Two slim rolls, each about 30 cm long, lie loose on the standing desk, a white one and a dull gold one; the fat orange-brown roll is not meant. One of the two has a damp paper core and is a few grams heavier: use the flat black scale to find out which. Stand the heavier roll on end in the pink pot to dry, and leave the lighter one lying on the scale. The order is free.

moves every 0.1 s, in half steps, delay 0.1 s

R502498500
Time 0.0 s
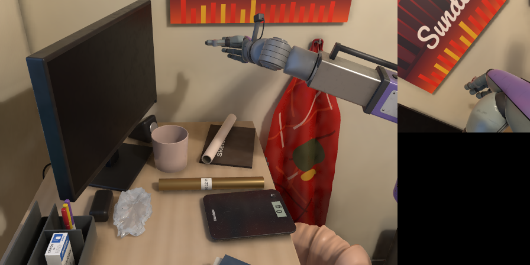C530 R513582520410507543544522587093t515490622i521603619m504605623r487605619l472601598e570582467

R502510490t500504500i500497501m500496500r500496500l500498501
R502528476500498498500t500507500i500494502m500493500r500493500l500495503
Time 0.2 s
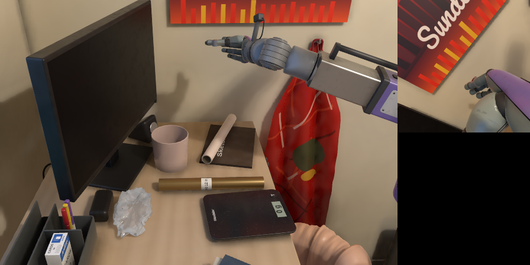C530 R513582520410507543544522587093t515490622i521603619m504605623r487605619l472601598e570582467

R500546459504494491500t500510500i500491503m500490500r500490500l500493504
R497560446506490483500t500511500i500490503m500489500r500489500l500494503
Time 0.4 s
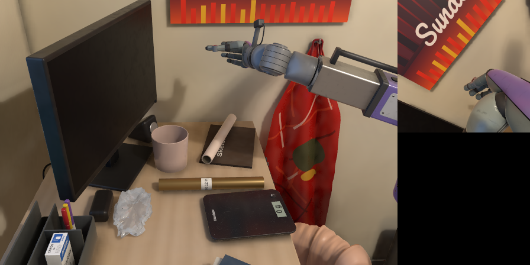C530 R513586517410508543543521588090t515495622i521600620m504600623r488600620l472598600e570585465

R498566442508486475500t500511500i500489502m500489500r500489500l501493503
R499562444510484469500t500506500i500499500m500499500r500495500
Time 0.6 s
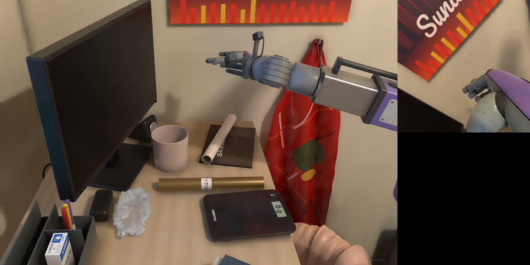C530 R513593510409514539541515590077t515502622i521593622m504593623r488593620l472594602e571590461

R497562446510482467500t500511500i500495501m500498500r500496500l500495502
R496560448510480467500t500498500i500496501m500498500r500500499l499500500
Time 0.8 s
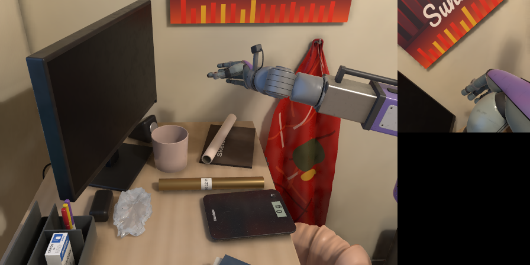C530 R512601504409523534537507593070t515506622i521591622m504591623r488589620l472591604e573594457

R497562446510480467500t500500499m500495500r500496500l500498501
R498560448510482469500t500499500m500495500l500497501
